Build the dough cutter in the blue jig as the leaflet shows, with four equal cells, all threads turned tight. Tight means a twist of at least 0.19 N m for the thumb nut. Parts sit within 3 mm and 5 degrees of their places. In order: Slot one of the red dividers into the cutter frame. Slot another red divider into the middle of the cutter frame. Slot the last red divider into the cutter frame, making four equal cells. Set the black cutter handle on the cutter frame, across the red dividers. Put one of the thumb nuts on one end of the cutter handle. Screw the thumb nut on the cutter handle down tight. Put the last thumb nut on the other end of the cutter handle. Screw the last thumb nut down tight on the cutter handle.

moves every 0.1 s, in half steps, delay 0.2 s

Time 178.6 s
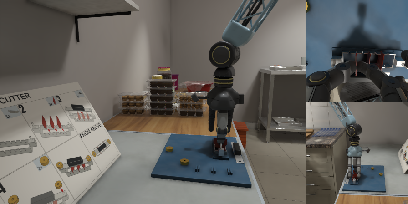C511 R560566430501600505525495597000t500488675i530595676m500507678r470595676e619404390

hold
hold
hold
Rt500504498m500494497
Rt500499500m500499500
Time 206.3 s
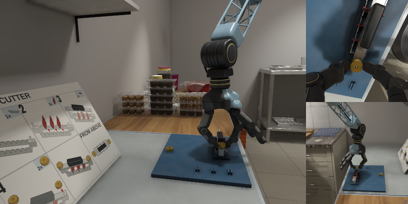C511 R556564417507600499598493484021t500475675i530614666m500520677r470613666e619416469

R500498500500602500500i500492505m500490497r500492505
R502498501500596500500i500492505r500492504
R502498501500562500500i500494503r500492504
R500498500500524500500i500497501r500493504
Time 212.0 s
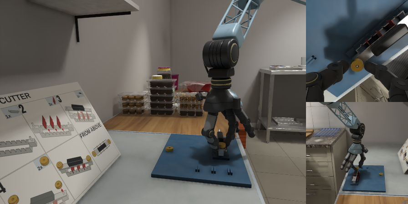C511 R556564417506600504583493555030t500472676i530616664m500525678r470615665e618422476

Ri500503497r500504496
Rt500504500m500496500r500503498
R500500500500502500500t500503499i500501500m500496499r500501500
R500500500500504500500t500506498i500495504m500492497r500495504
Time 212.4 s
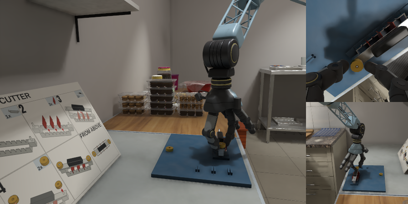C511 R556564418506600504582493556029t500472676i530624657m500524678r470624657e618423476

R500500500500506500500t500503500i500501500m500498500r500499500
R500500500500510500500t500502499i500501500m500497499r500501499
R500500500500516500500t500505499i500497503m500492498r500503497
R500500500500536500500t500507498i500493506m500488496r500498502
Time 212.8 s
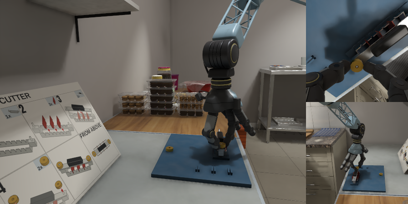C511 R556564418506600503585493552023t500475676i530624657m500522678r470619662e618422476

R500498500500568500500i500490508r500494505
R500498500500590500500t500507498i500492506r500493505
R500500500500598500500i500495504r500493505e504476476
R499500502500600500500i500498501
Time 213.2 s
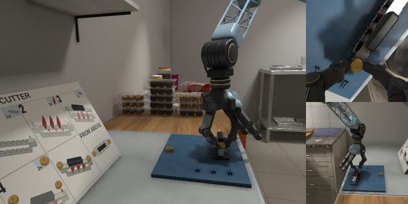C511 R556564417507600501599493510021t500476676i530611668m500521677r470614666e618419472

R499498502500602500500i500499500r500495503
R500498500500602500500
R500498500499600502500i500495503m500490497r500495503
R502498501499592502500i500493504r500495503
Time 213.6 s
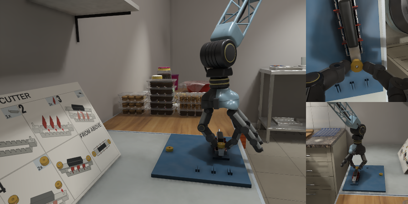C511 R556564418506600496584493447021t500476676i530608670m500521677r470608670e619414468

R502498501500558500500e504484479
R499498502500522500500t500506498i500495502
R500500500i500496502m500491497r500498501
Ri500496502
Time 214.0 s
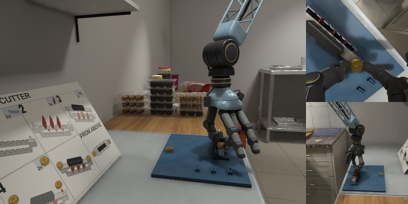C511 R556564418503600493544493411021t500476676i530601674m500521678r470602673e620409461

Ri500496502
hold
R500498500500492500500t500503499i500499500m500495499
R500500500501480498500t500499500i500502499m500499500
R500500500501456498500m500501500
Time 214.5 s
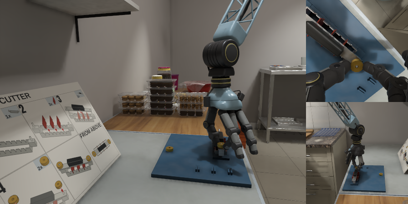C511 R556564418503600493545493411021t500476676i530596676m500521678r470601674e620409461

R500500500500426500500
R500500500500406500500t500499500m500501500
R501500498500400500500m500501500
R501500498500400500500t500498500m500502500
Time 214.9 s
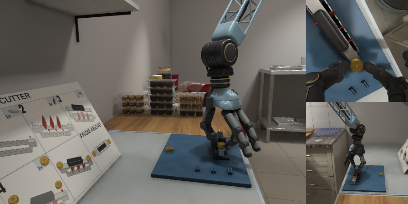C511 R556564418505600495577493437025t500474676i530598675m500523678r470601674e620413467

R500500500500400500500t500499500e495532533
R500500500500400500500
R501500498500400500500i500511494r500510494
R501500498500410500500t500499500i500516490r500514491
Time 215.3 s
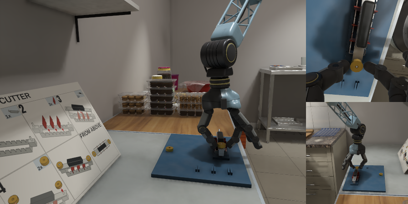C511 R556564418507600500600493506028t500473676i530598675m500524678r470601674e619420474

R501500498500444500500i500516490m500501500r500514491e498516513
Ri500515489r500512491
Ri500511491r500510492
Ri500508494r500507493
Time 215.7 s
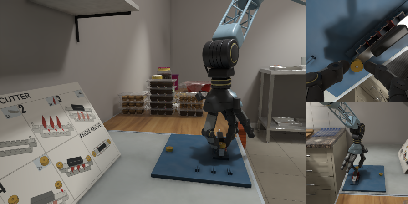C511 R556564418506600504582493556029t500472676i530614665m500525678r470615665e619423477

Rt500502500i500505496m500498500r500505495
R500500500m500499500r500502498
R500500500500502500500t500503499i500499501m500495498r500503497
R500500500500504500500t500501500i500499500m500498500r500504496
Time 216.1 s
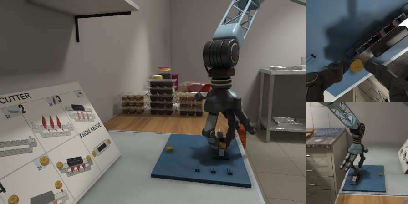C511 R556564418506600503583493556028t500473676i530625657m500525678r470620661e619423477

R500500500500508500500m500499500
R500500500500512500500t500503499i500499501m500496499r500504497
R500500500502522501500t500506498i500496504m500491497r500501500
R500500500500552500500t500508498i500492506m500489497r500495504
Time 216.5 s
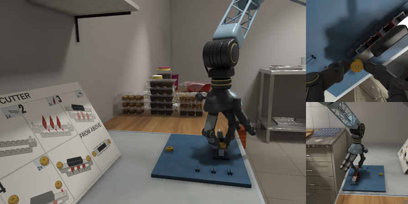C511 R556564417506600503585493552025t500474676i530623658m500523678r470620661e618422476

R500498500500582500500i500492506m500490497r500491507
R499498502500596500500i500492506r500491507e502478479
R499498502500600500500t500507498i500492505m500490497r500495504
R499498502500600500500i500492505r500498502
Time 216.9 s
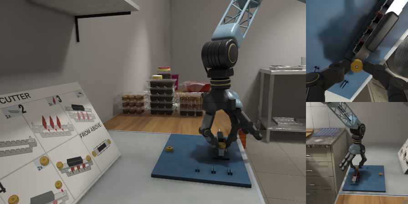C511 R557564417507600501599493510021t500476675i530616664m500521677r470613667e619419472

R500498500499600502500i500492505r500498501
R500500500499600502500i500492505
R500498500500602500500i500492505
R500498500500578500500i500491504
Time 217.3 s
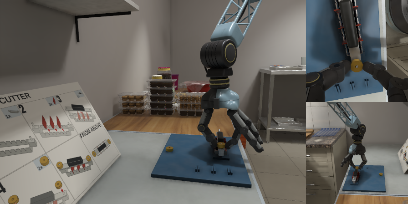C511 R556564418506600496585493447021t500476675i530607669m500521678r470608670e619414467

R500498500500538500500i500493504
hold
hold
hold
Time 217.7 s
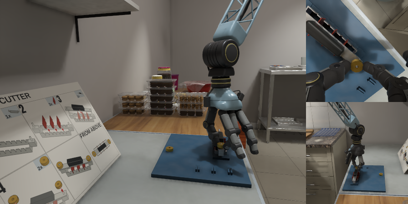C511 R556564418503600494544493410021t500476675i530597675m500521678r470603673e620408460

R502500501500486500500t500503499m500495498r500502499
R500500500500470500500t500501500i500501499m500499500r500501500e500512522
R500500500500440500500t500499500m500501500
R500500500500414500500t500499500
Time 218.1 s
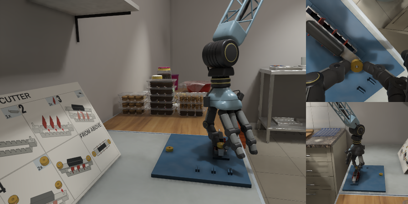C511 R556565418504600494550493414022t500476675i530596676m500521678r470603673e620410462

R501500498501402498500t500499500m500501500r500499501
R501500498501400498500t500499500i500502499m500501500r500501499
R501500498500400500500t500498500i500503499m500502500r500502499
R500500500500402500500i500503499
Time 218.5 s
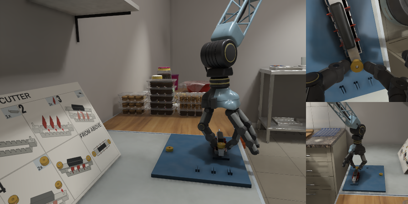C511 R556564418506600497587493452025t500474676i530596676m500523678r470604673e619414468

R501500498500404500500r500502499e497528529
R500500500500404500500i500509495r500506496
R502500501500422500500i500516490r500508494
R501500498500460500500i500516490r500514489
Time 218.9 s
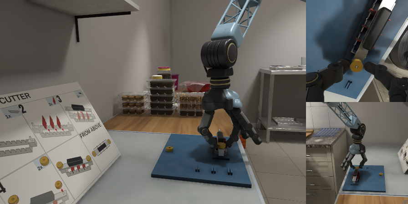C511 R556564417507600502595493532029t500473676i530600674m500525678r470606671e618422476

Ri500514490r500511491
R502500501500500500500i500510492m500501500
R502500501i500506494r500505496
R500500500t500503500i500504496m500497500r500510492
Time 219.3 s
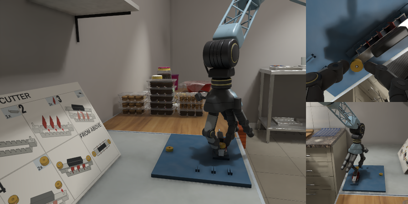C511 R556564417506600504582493556029t500473676i530618663m500525678r470614666e618423477

R500500500500502500500t500502499m500497499
R500500500500504500500t500505499i500502498m500493498r500505496
R500500500500506500500t500500501i500504496m500498500r500504496
R500500500500510500500t500501500i500504496m500498500
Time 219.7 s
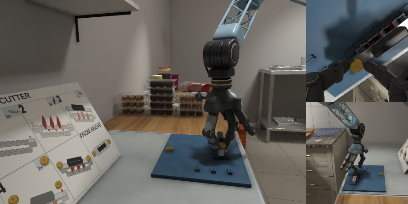C511 R556564418506600504583493556026t500474676i530620661m500523678r470621661e618423477

R500500500500514500500t500504499i500502498m500494499r500500499
R500500500500532500500t500508497i500498502m500490496r500496503
R500500500500564500500i500495504r500494505e501488488
R500498500500588500500t500508498i500494505m500490497r500494504
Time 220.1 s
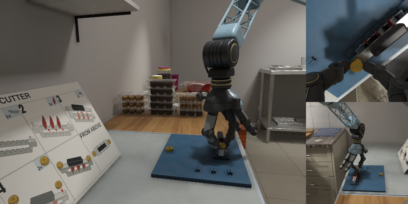C511 R556564417506600503588493547023t500475676i530618663m500521678r470619662e618422475

R499498502500596500500i500494505r500496503
R499498502500598500500i500494504r500496502
R499498502500598500500m500489497r500494504
R500500500500600500500i500496502e507472471
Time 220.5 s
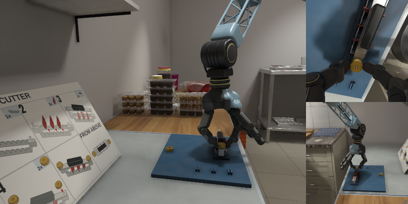C511 R556565417507600499599493485021t500476676i530611668m500521677r470611668e619417470

R502500501500600500500t500506498i500495503m500490497r500494503
R502498501499598502500i500495503m500491497r500497502
R500498500500568500500t500505498i500495503m500492497r500497501
Rm500493497r500497501
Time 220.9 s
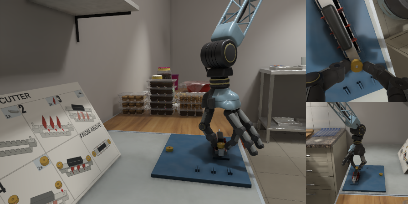C511 R556565418505600494562493422021t500476676i530605672m500521678r470604673e620410463

R499500502500504500500i500498501r500498501
Rm500491497r500496502
Ri500499500m500491497
R500500500500488500500t500502499m500496499r500499500
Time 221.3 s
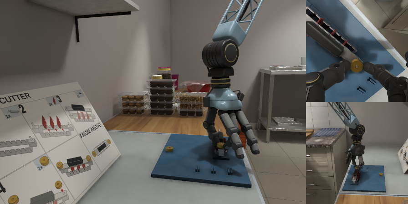C511 R556565417503600493544493411022t500476676i530602674m500521677r470601674e620409461

R500498500500474500500t500499500i500501500m500501500r500502499
R500498500500448500500
R500500500500418500500t500499500m500501500
R500502500500402500500t500499500m500501500
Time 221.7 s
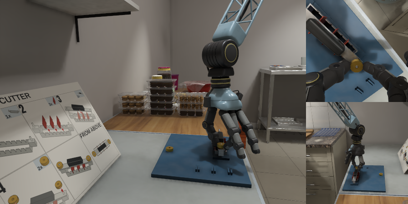C511 R556565418504600494552493415023t500475676i530601674m500522678r470599674e620410463

R500502500502400501500t500498500m500501500
R501500498503400499500t500499500e493532532
R501500498501402498500
R501500498500404500500i500508494m500501500r500509495
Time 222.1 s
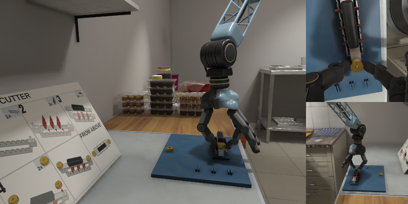C511 R556564418506600498596493475027t500473676i530602674m500524678r470601674e619418471

R501500498500404500500i500514490r500515490
R503500499500416500500t500499500i500516489m500501500r500515490
R500500500500452500500i500513491m500501500r500512491
Ri500508493r500509493
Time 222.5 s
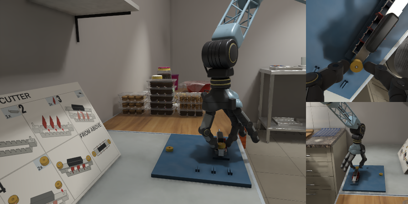C511 R556564417506600503589493545028t500473676i530611667m500524678r470611667e618423476

Ri500505496r500507495
Ri500505496
Rt500502500m500498500r500502498
Rt500501500m500499500r500501499
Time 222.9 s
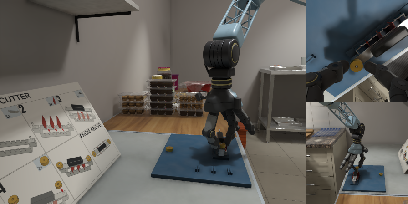C511 R556564417506600504583493556029t500472676i530620661m500525678r470623658e618423477

R500500500500502500500t500504499i500499500m500495498r500500499
R500500500500504500500t500501500i500500499m500499500r500503497
R500500500500508500500i500501499r500503497
R500500500500514500500t500503499i500500501m500497499r500503497
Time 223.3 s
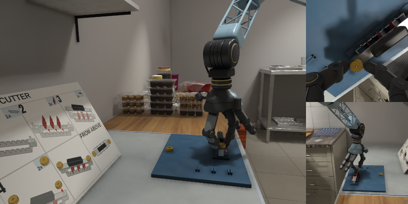C511 R556564417506600504583493555026t500474676i530624658m500523677r470622660e618423477

R500500500500528500500t500506498i500496504m500491497r500499501e499498497
R500500500500558500500t500507498i500493506m500490497r500495504
R499500502500584500500i500493506r500493505
R499498502500596500500t500507498i500492506m500491497r500492506
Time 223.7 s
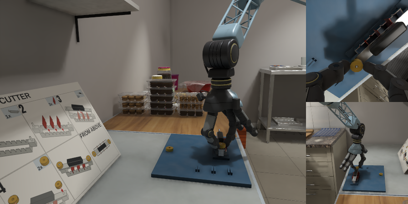C511 R556564417506600503591493540022t500475675i530622659m500521677r470619662e618422475

R499498502500598500500i500492506r500492505e504476479
R501498503500598500500i500492506r500492505
R500498500499600502500i500492505r500494504
R500500500499600502500i500492505r500493504
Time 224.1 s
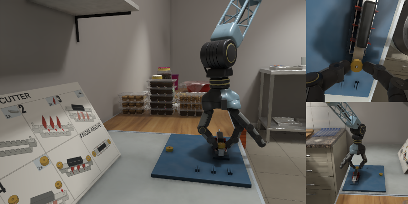C511 R556565417507600498595493470021t500476675i530613667m500521677r470609669e619416470

R500498500500600500500
R502498501500574500500i500494503r500497502
R502498501500534500500r500497501
Ri500496502
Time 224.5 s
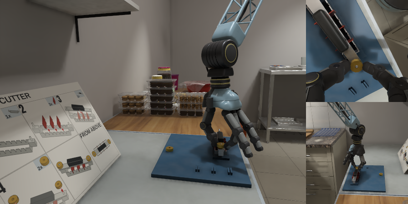C511 R556565418504600494551493414021t500476675i530604672m500520677r470601674e620409462

Ri500496502r500499500
R500500500i500496502r500497501
R500500500500492500500t500503499i500499500m500496499r500499501
R500500500500480500500t500499500i500502499m500500501r500501500
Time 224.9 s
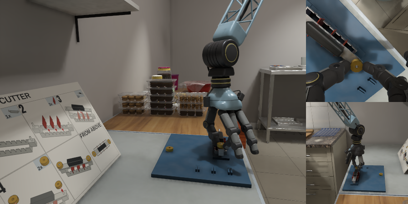C511 R556565418503600494544493411021t500476675i530599675m500521677r470599674e620409462

R500498500500454500500m500501500
R500500500500422500500t500499500
R500500500500404500500t500499500m500501499
R501500498501400498500r500499500e495536540
